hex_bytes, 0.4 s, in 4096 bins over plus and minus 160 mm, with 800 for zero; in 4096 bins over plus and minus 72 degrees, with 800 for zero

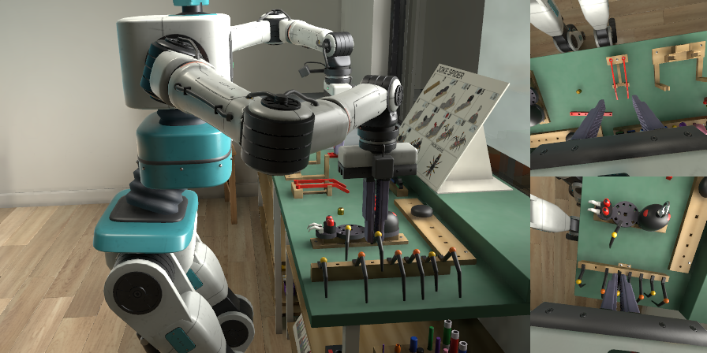R 191 407 888, 1 100 1, 100 -1 9, 7. L 179 360 1349, 0 100 0, -7 0 100, 64. Base. Camera 497, -1 31 95, 100 2 0

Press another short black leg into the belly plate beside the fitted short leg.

C6283F7FF8037EE6F7FFD800800800800800800809800800800
